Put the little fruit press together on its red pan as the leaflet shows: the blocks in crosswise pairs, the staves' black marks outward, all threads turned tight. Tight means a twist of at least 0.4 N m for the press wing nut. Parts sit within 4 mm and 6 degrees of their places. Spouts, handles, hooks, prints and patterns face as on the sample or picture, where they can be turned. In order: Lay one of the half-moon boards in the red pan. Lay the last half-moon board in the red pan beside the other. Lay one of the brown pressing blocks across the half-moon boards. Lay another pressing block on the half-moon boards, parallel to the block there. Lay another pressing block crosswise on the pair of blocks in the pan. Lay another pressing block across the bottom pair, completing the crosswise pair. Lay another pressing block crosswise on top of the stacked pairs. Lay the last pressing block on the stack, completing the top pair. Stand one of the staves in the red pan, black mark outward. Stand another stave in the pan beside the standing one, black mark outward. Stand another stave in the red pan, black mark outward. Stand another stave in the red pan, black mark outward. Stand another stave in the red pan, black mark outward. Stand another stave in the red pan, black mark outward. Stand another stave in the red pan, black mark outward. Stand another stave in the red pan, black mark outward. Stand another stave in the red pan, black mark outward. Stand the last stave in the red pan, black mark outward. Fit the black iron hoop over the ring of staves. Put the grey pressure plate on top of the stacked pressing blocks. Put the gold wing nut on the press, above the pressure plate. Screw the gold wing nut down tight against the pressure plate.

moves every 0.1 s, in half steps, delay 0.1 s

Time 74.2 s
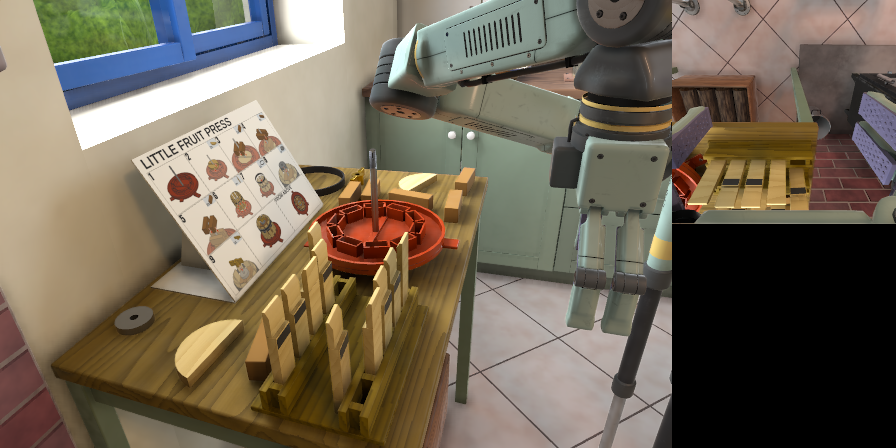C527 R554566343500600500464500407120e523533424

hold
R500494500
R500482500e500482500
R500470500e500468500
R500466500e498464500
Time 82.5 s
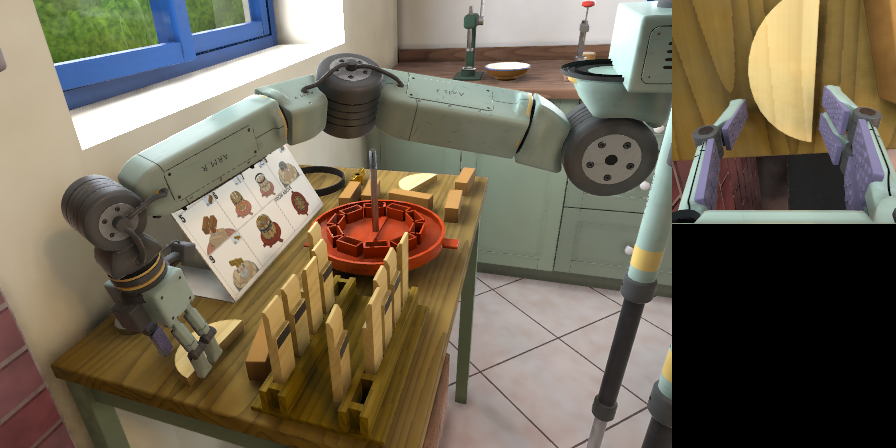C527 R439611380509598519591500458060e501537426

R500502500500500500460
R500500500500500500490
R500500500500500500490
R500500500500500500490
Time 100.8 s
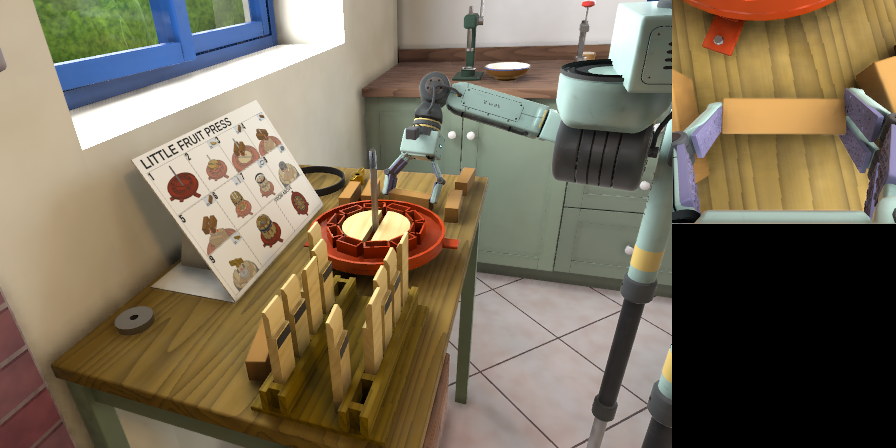C527 R535611499471584454415500553099e630582487

R497462495500498500500
R491438480502494500500
R482426463500492500500
R469430442500490500500
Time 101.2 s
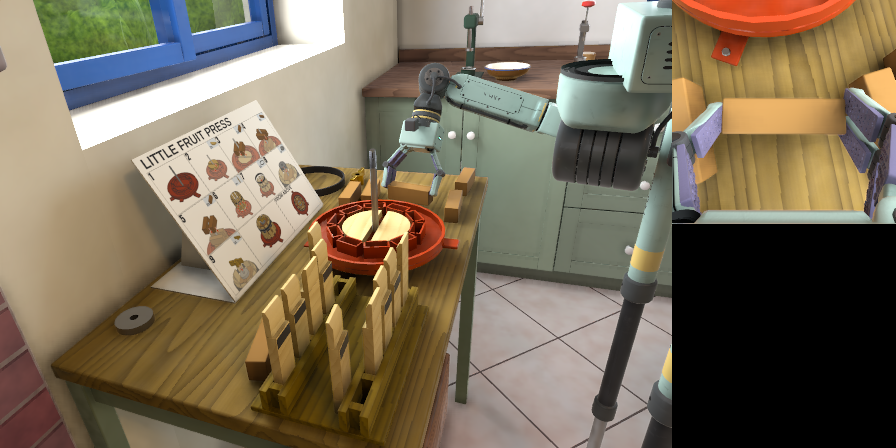C527 R533603497473584454414500551099e628577489

R461446427500490500500
R456460416500490500500
R454468410498490500500
R455478412498490500500
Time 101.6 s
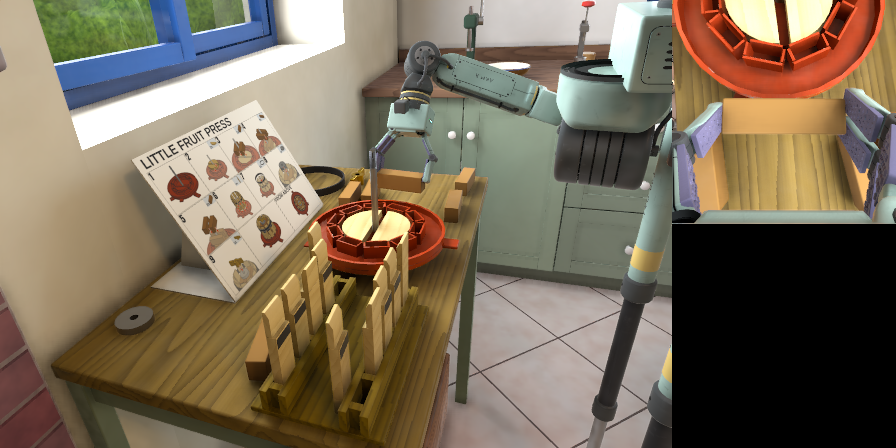C527 R525592481476585452411500545099e621572493

R455484414499490502500
R460494424499490502500
R466502432498492500500
R477508452498494500500
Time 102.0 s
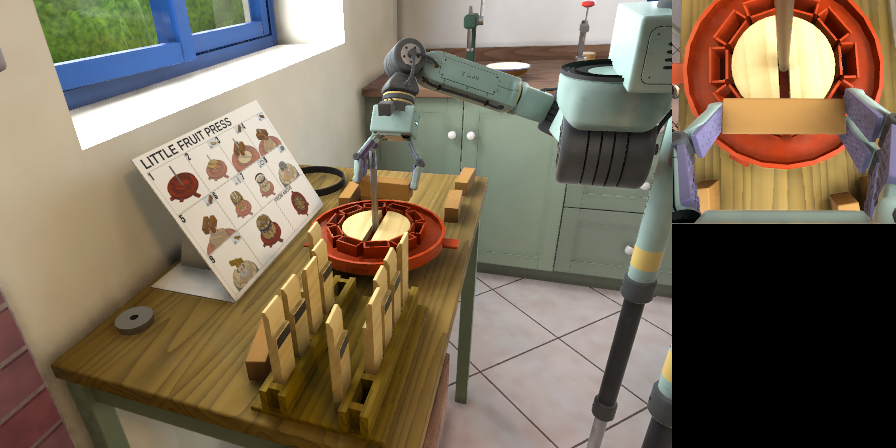C527 R516589464479584450408500538099e612571496

R486510469
R495508487
hold
hold
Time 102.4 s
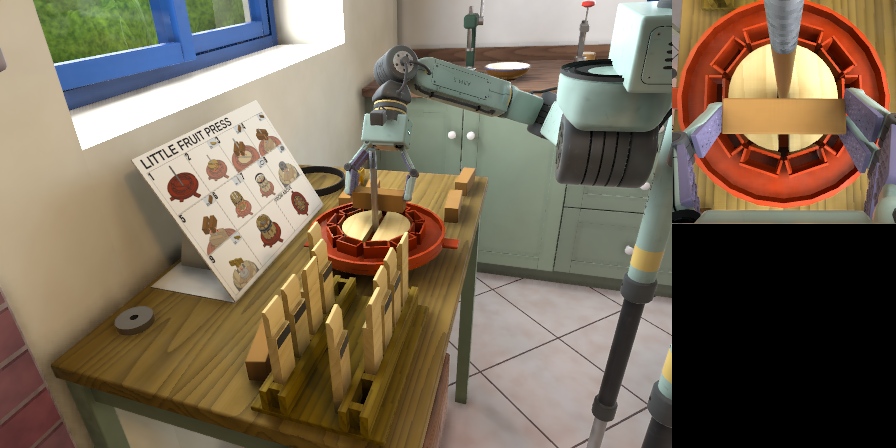C527 R514591458480584449407500537099e610572497

hold
R499510496
R499520494500498500500
R498524492
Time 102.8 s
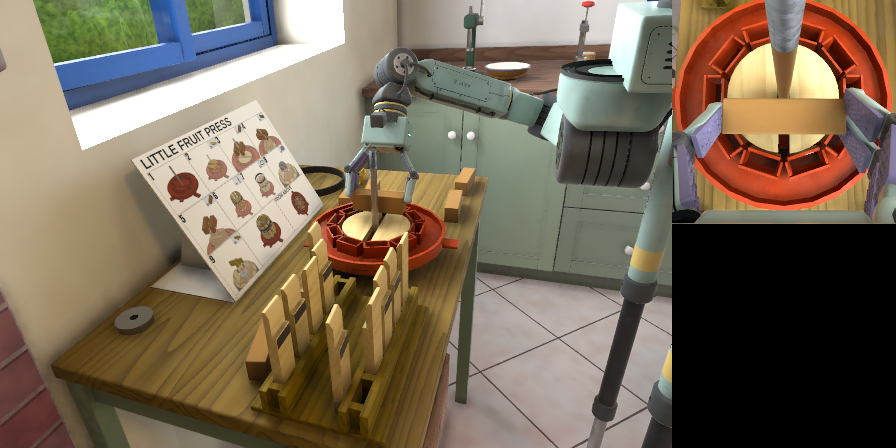C527 R514593458480584449407500536099e610573497

R497520495500500502500
R498514499
R500510500500500500513
hold
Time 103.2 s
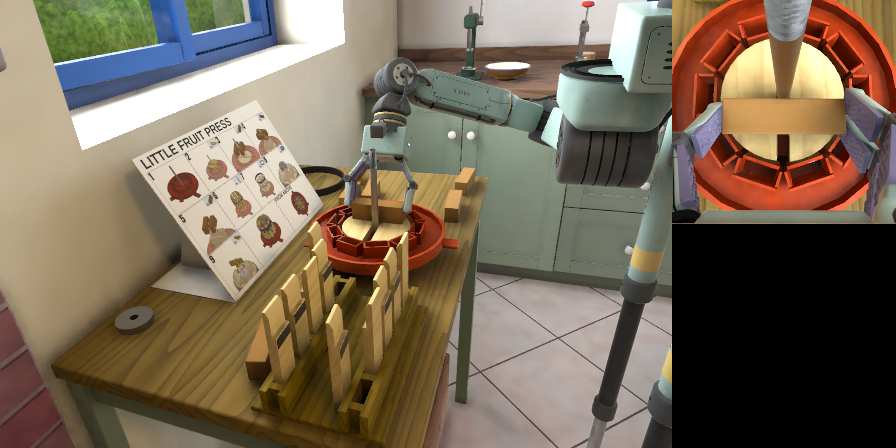C527 R513596457480584449407499536099e611575496

hold
hold
hold
hold
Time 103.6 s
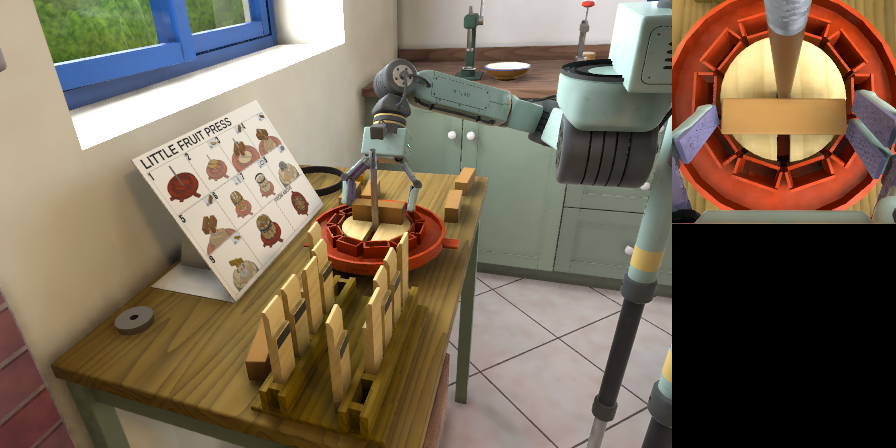C527 R513597457480584449407499536112e611575496

R500478500
R497454497500502498500e490466509
R487436483501510489500e469434516
R473432466505518478503
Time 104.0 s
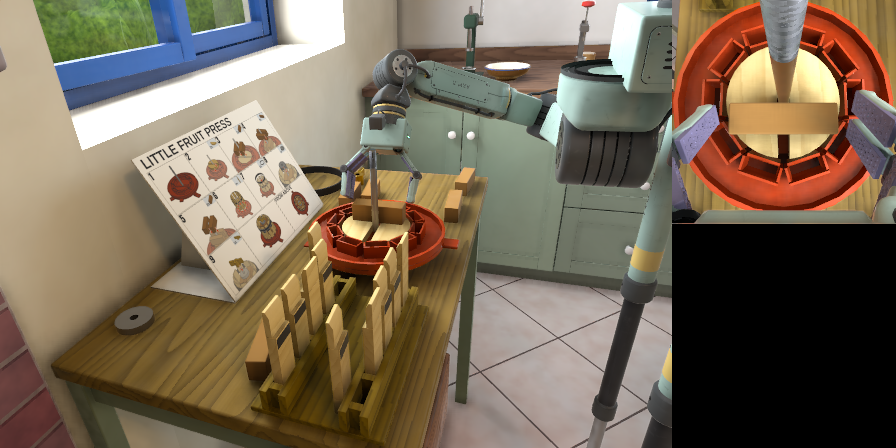C527 R512589456481585450408502539112e608568498

R458446449508524473500
R450464441507526471500
R448478435507526471500
R445482429509526471500
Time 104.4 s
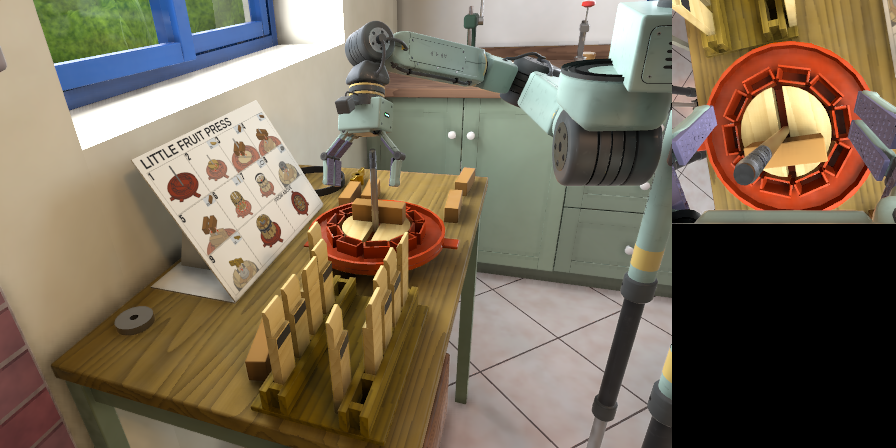C527 R503580444491590458418518555115e590549500

R445486429510528473500
R445488431510528475500
R446492433510528475500
R447494431512528474500
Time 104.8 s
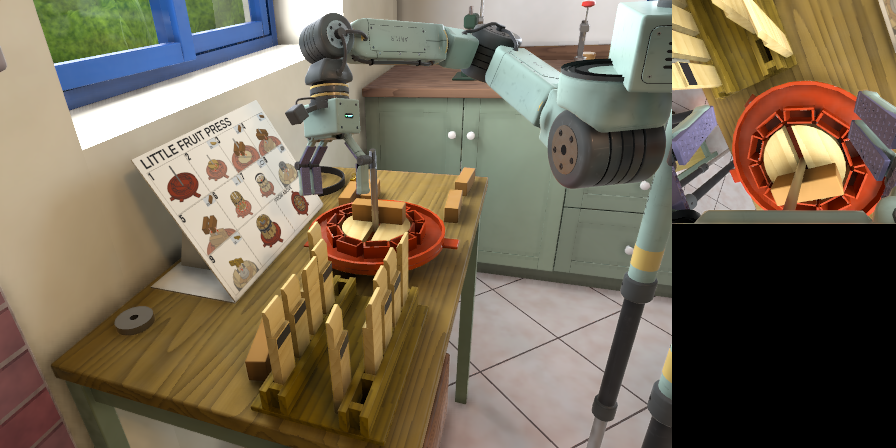C527 R491578430502594466435528571115e568534495

R449498430514528476500
R452500432515528478500e402466447
R454506433515530478500e402488447
R454510433515530478500e407490441
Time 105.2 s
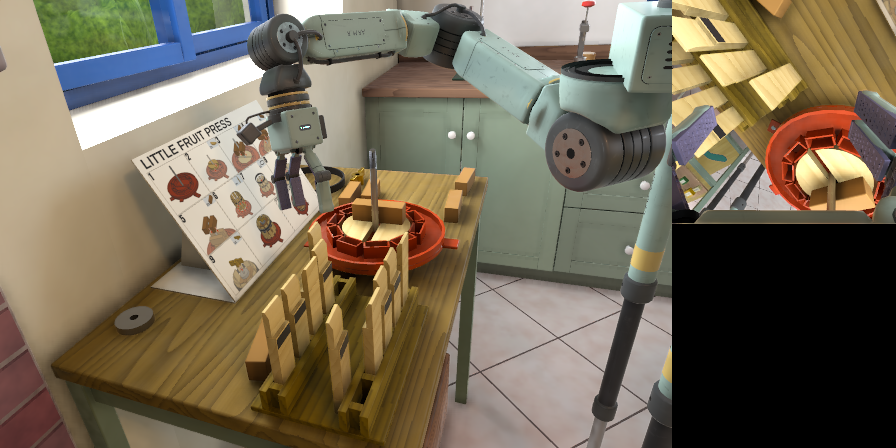C527 R481578416513596474457529585115e546526484

R457516435517530479500e409492436
R461520436517528479500e411512436
R465528437518528481500e417518434
R467536436520530481500e426510428
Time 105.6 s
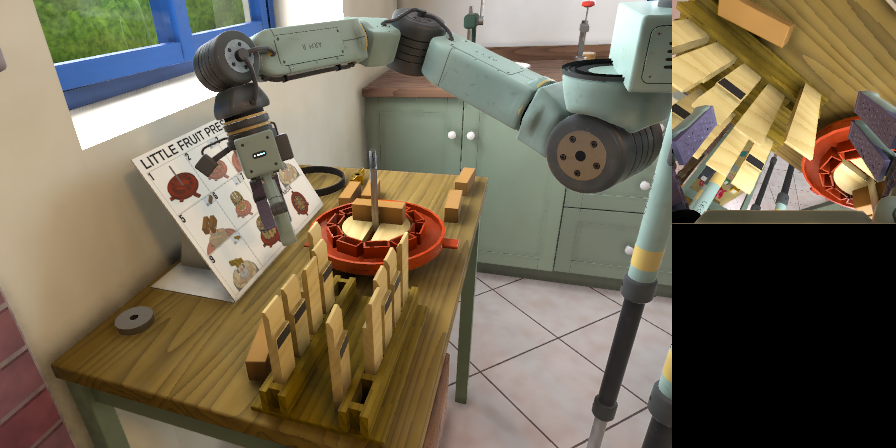C527 R473582402524595482480523595115e528528471

R472544439522530480500
R476548440520528482500
R479556443521526484500
R483558451519524487500
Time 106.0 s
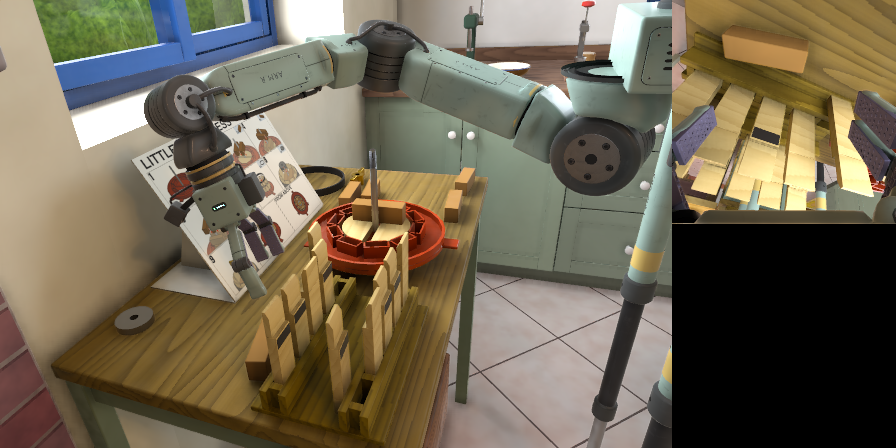C527 R468592390534594491502509600115e515530455

R489548464516518490500
R494532477511512493500
R498516490
hold
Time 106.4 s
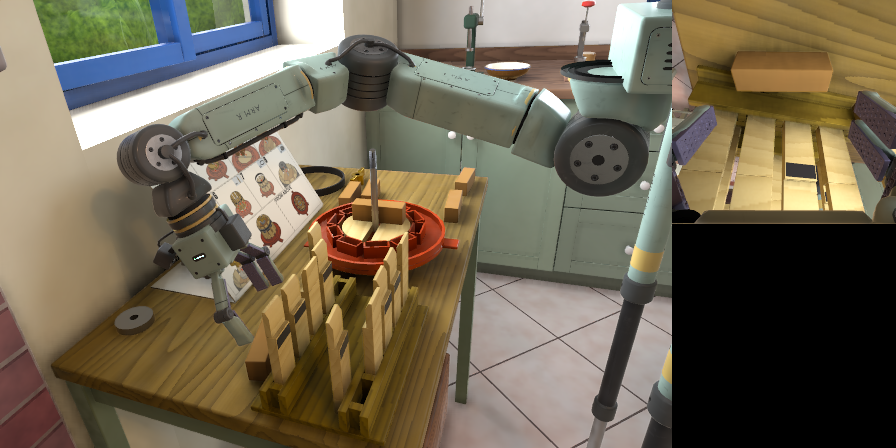C527 R466599384539592496512500599115e509533447

R500500500
hold
R500502500
R500516500
R500532498
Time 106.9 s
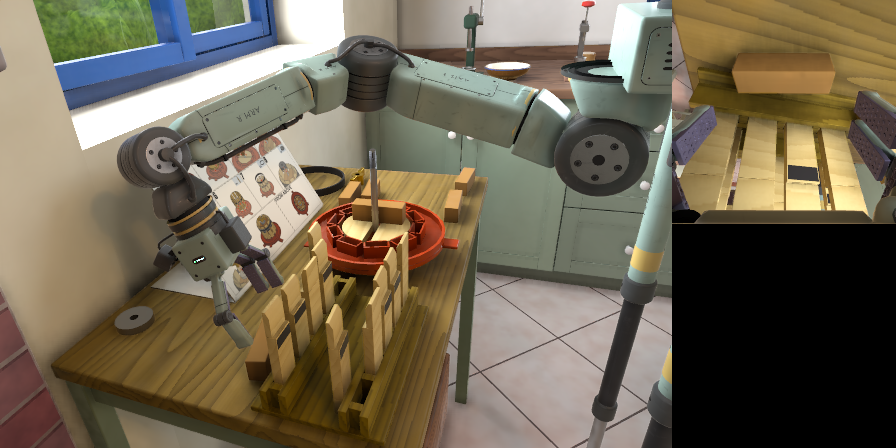C527 R466600384539592495512500599115e509534447

R500546498
R501548498
R502540500
R500530500500500500460
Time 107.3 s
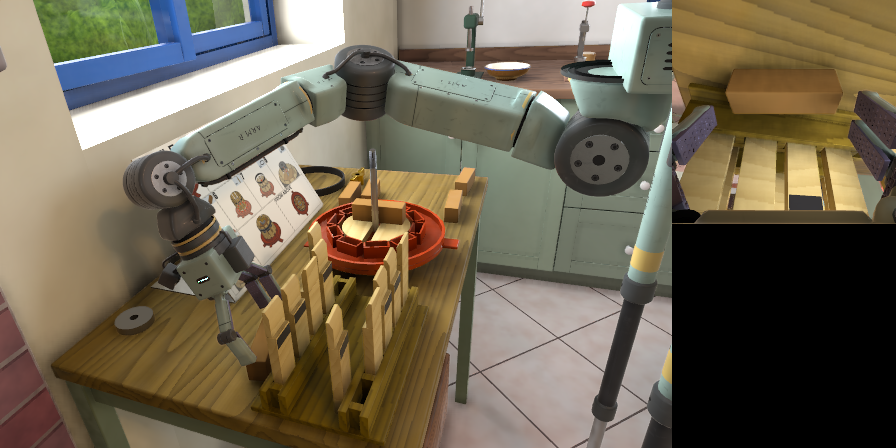C527 R466609384539592495512500599115e508538447

R500520500500500500460
R500510500500500500460
R500504500500500500460
R500500500500500500460
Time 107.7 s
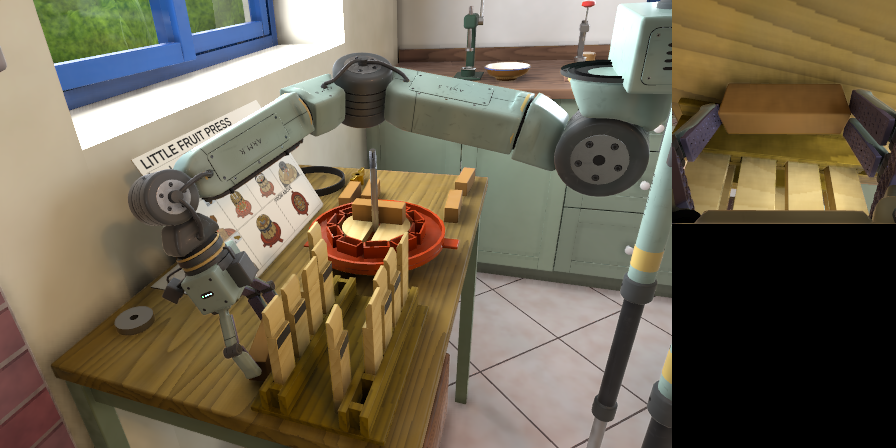C527 R466612384539592495512500599100e508540447

R500500500500500500490
R500500500500500500490
R500500500500500500490
hold
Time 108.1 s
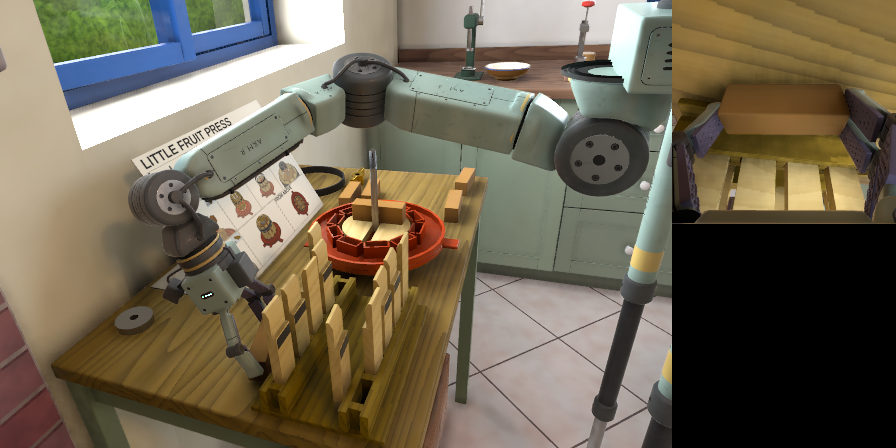C527 R466612384539592495512500599099e508540447

hold
hold
R500482506500498502500
R500460516499492502500
R500438539499482504500
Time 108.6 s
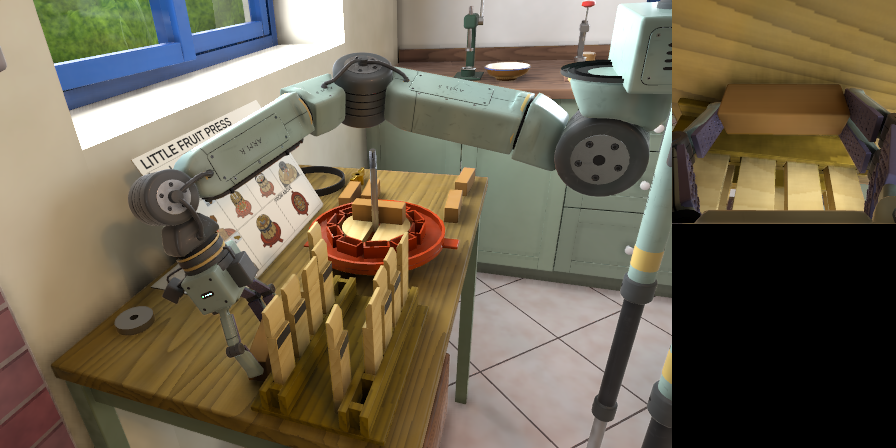C527 R466610385538592496511500599099e509538448

R500430564497474505500
R498428581498468507500
R499432585499466504500
R501432586501466504500
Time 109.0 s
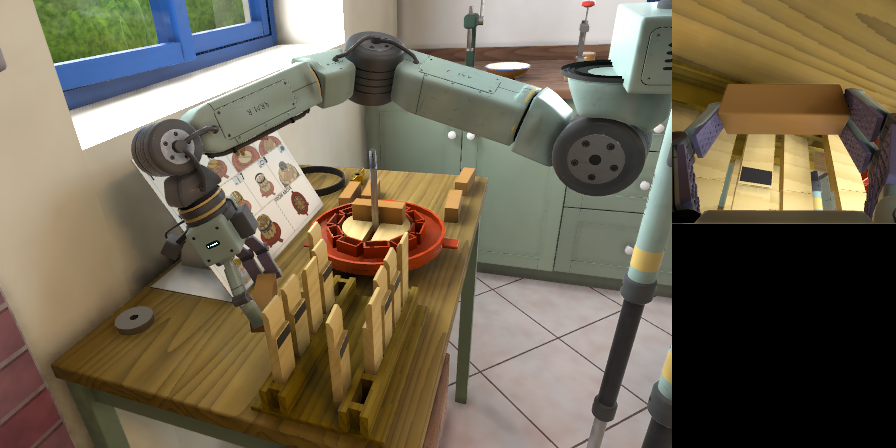C527 R466596398534594501491502600099e515530456

R503434586501466504500
R508438587501464504500
R513444583501462504500
R522454579502462501500
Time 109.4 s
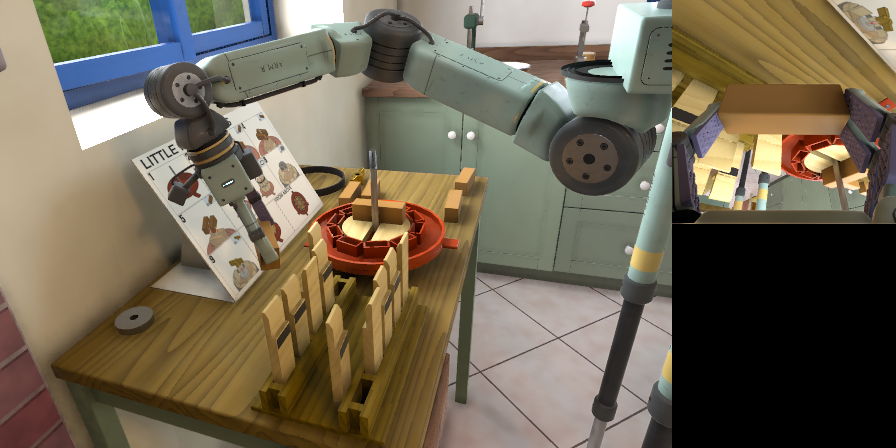C527 R467583416530595509467501594099e524523463

R529462575502462501500
R536472567502462500500
R542482561502462500500
R553494553504462499500
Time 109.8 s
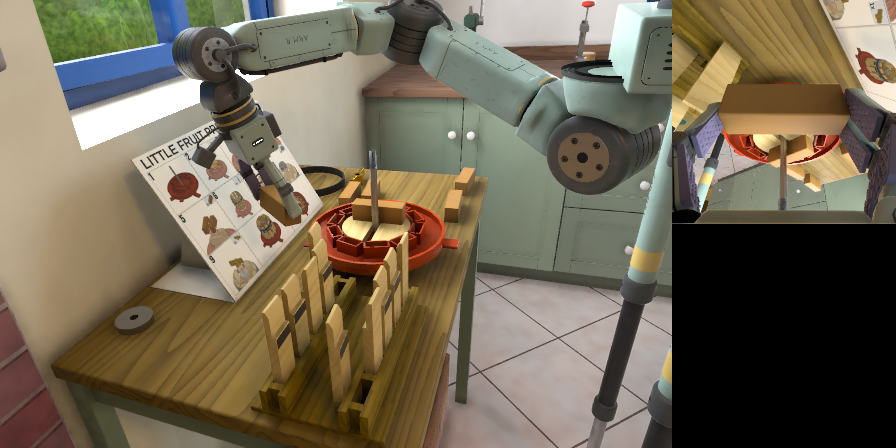C527 R473576431525595518442500581099e534519472

R559504547504464499500
R568514540505464497500
R577526534505464495500
R587538525505464495500
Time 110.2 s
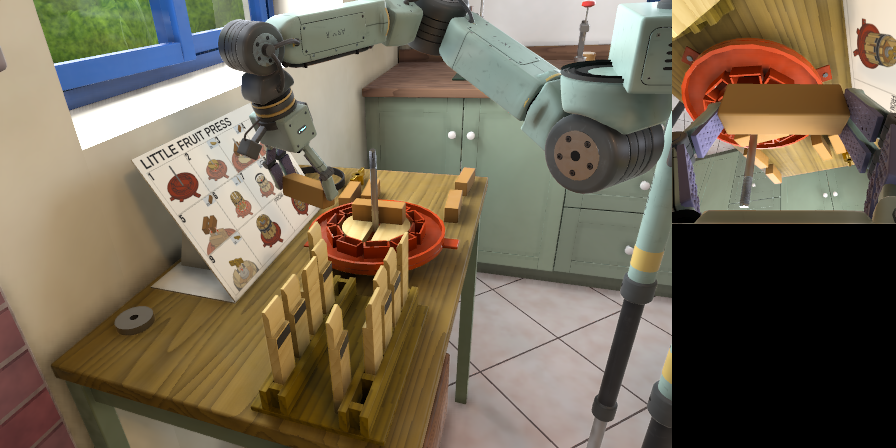C527 R487577440519594527422498563099e547518481

R589544518505466495500
R582548514505468495500
R569546511503474495500
R543540506501484496500
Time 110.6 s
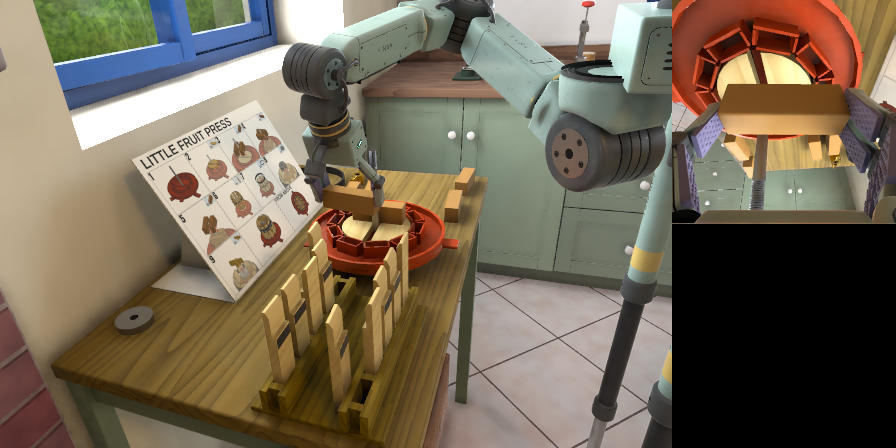C527 R504586444515593535409498542099e559521488

R523530502501490496500
R508516500
hold
R500500500
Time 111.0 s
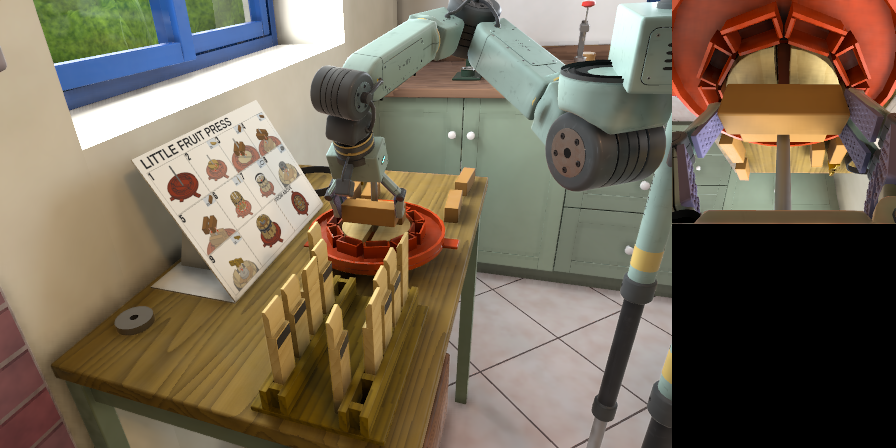C527 R508592445514592537407500536099e560523489

hold
hold
R501508504
R504518507
R504524507
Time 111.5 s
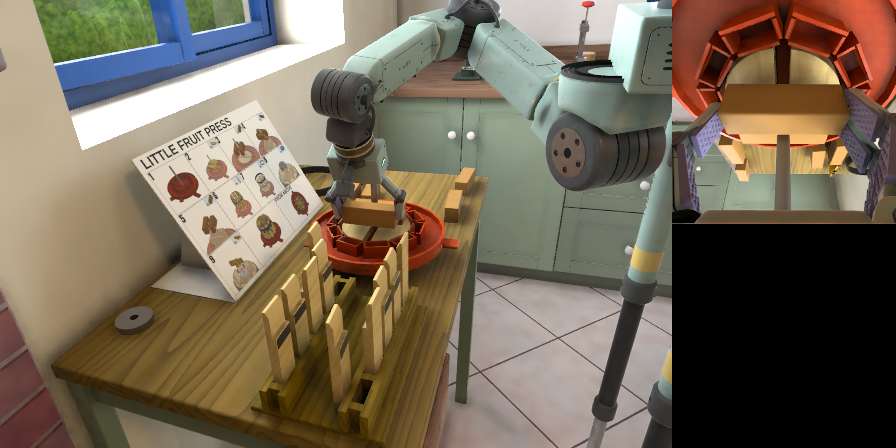C527 R509594446514592536407500536099e560524489

R501522506
R500516502
R500510502500500500513
hold
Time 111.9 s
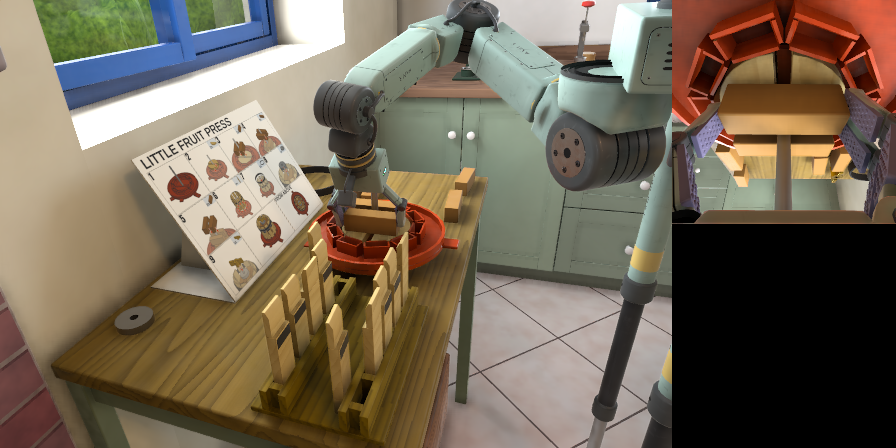C527 R509597446514592536407500536099e560525490

hold
hold
hold
hold
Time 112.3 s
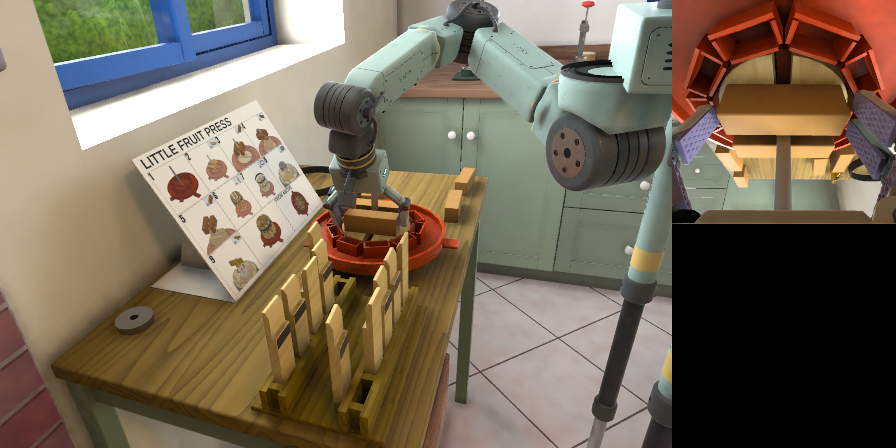C527 R509597446514592536407500536112e560525490

R500478500
R503454503
R516434523494500501500
R534428545489498505460
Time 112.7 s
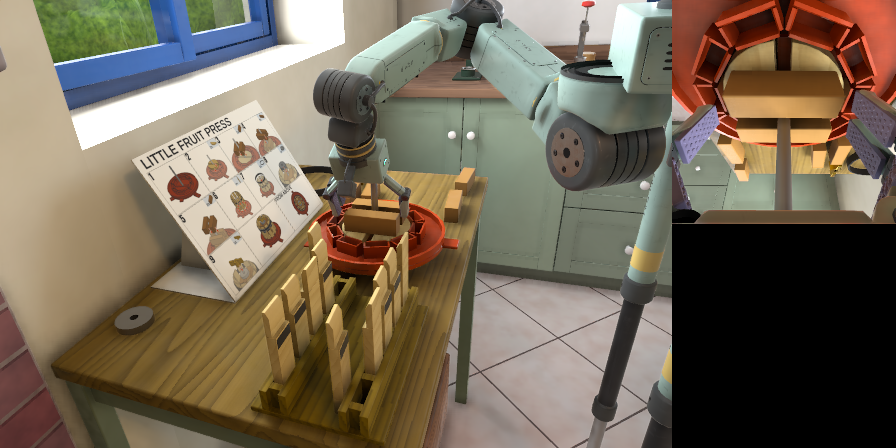C527 R510589448514593535407500536112e565522490

R552436567485498506460
R563452579483498504460
R573470583481498505460e655538516
R580486581479498507460e664528495
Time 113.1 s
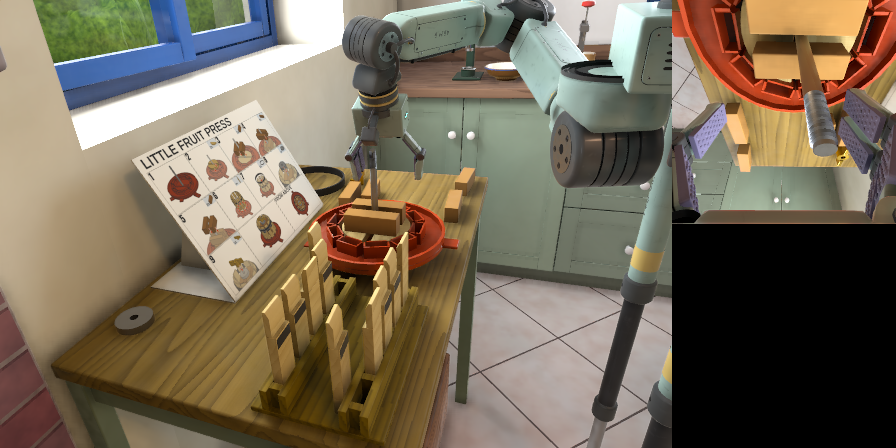C527 R522579463509597524406500534092e594526495

R587506573481498507460e660528480
R589524566481498507461e654526463
R589542558481498505500e640546460
R585554549481498505500e620568461
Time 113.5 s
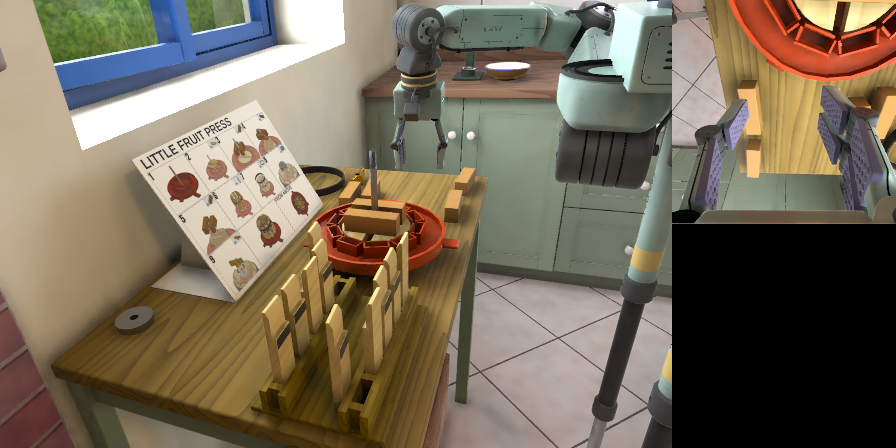C527 R540583477503599510405500533056e626533489

R575562536483498506500e595576461
R563560529487498505500e577566462
R542546518492498502500e545544474
R525536510496500501500e527530483
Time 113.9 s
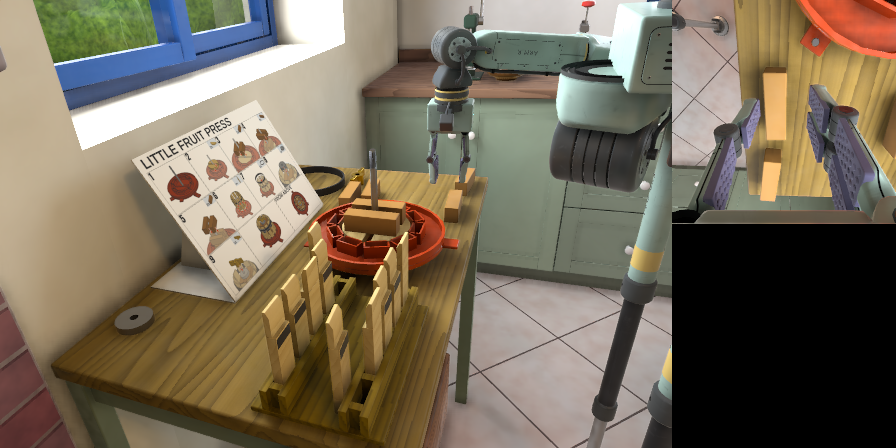C527 R554594483499600499405500531044e643547482

R509520504e509514494
Re502506500
hold
hold
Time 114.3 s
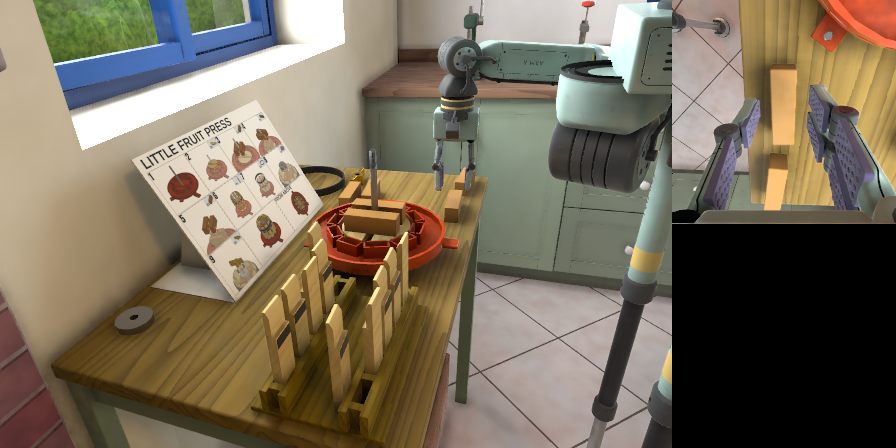C527 R555597484499600499405500531044e645550481

R500516500
R502532500
R502546500
R500548500
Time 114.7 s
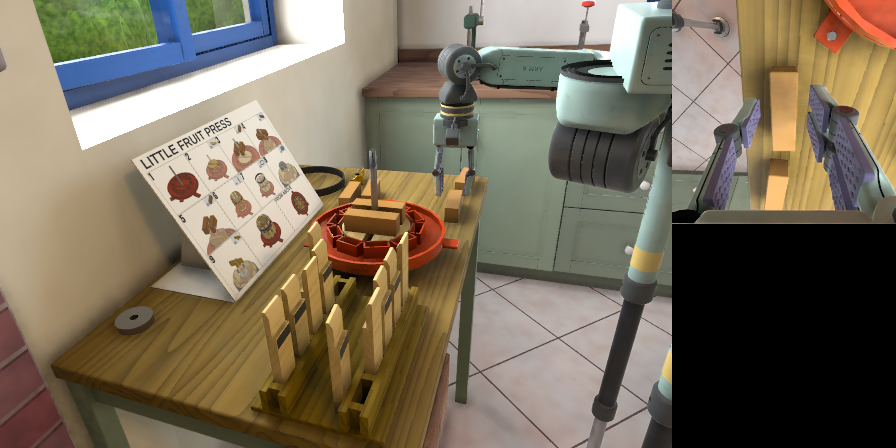C527 R555603484499600499405500531044e645552481

R500542500
R500530500500500500460
R500518500500500500460
R500508500500500500460
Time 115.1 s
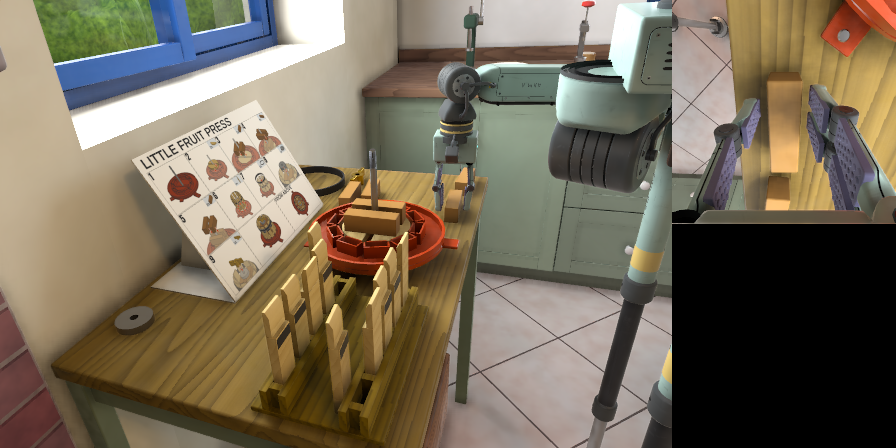C527 R555609484499600498405500531040e645556480

R500502500500500500460
hold
hold
hold
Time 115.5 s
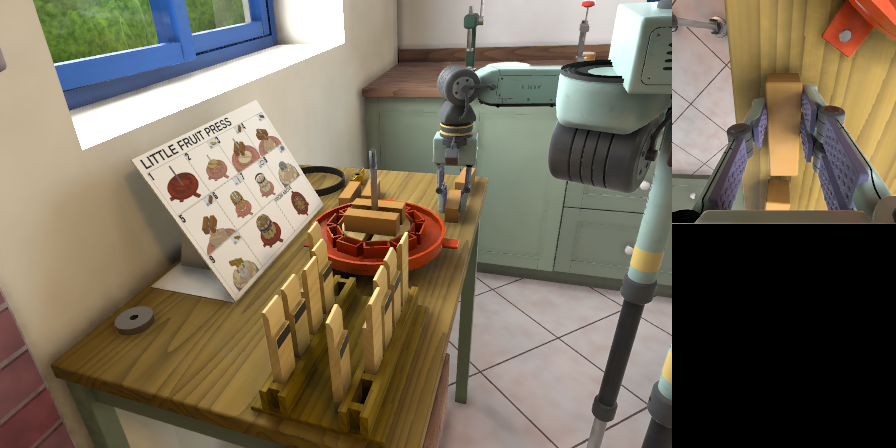C527 R555610484500600498405500531029e645556480

hold
R500480500
R498456499
R493428496
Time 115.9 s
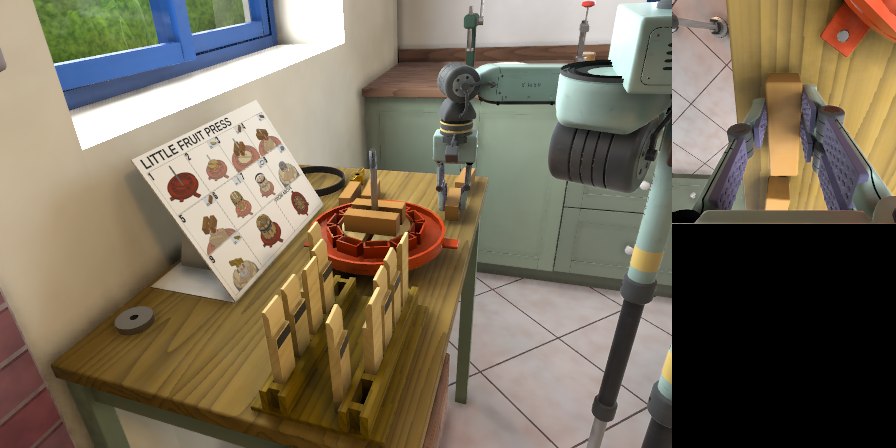C527 R555605484499600498405500531028e645554481

R487410491
R478400485500502500500
R468398479e467406506
R456404472e456396505
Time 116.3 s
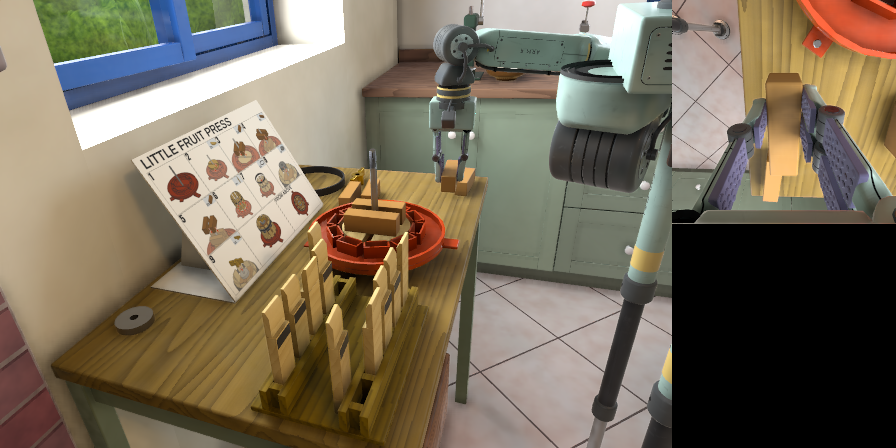C527 R551586481499600499405500532028e640541483

R448408466e447412509
R441418461498502500500e436436516
R436426459e425452523
R433434455e417460523
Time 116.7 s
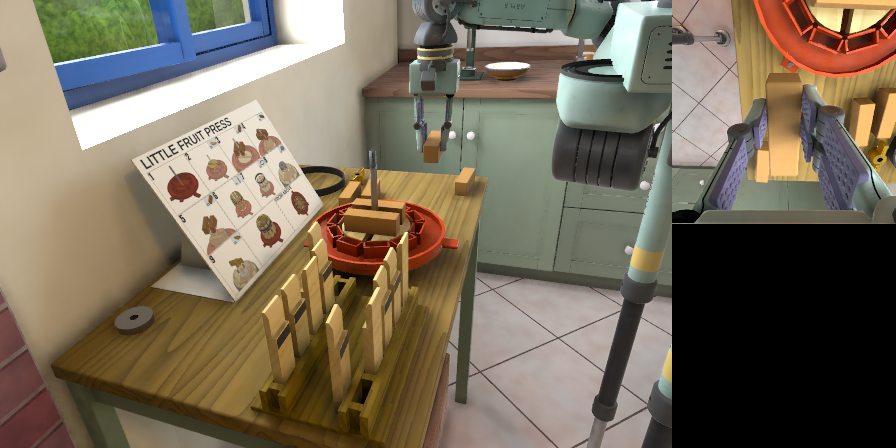C527 R539568473500600498406500533028e627525486

R428440452500502500500e411466523
R423444449e399478526
R420450446e390484524
R418460447500502500500e394480515
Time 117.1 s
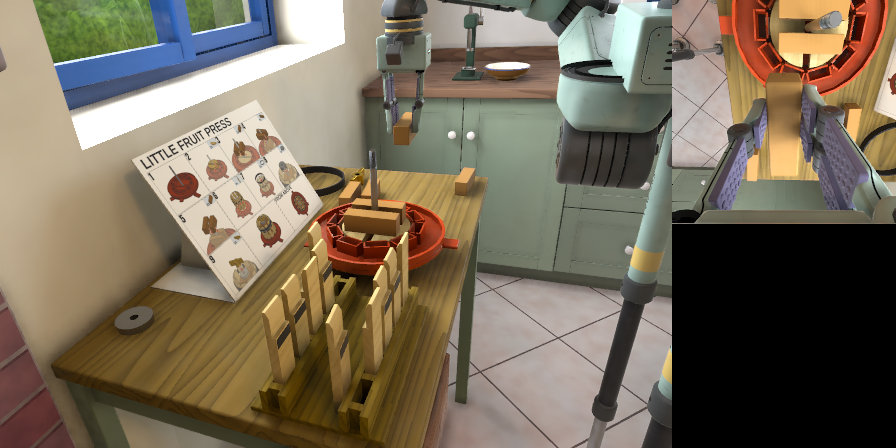C527 R523557463500600498406500534028e606519490

R416474445e388492512
R420506446500502502500e399504509
R427540450
R451574469
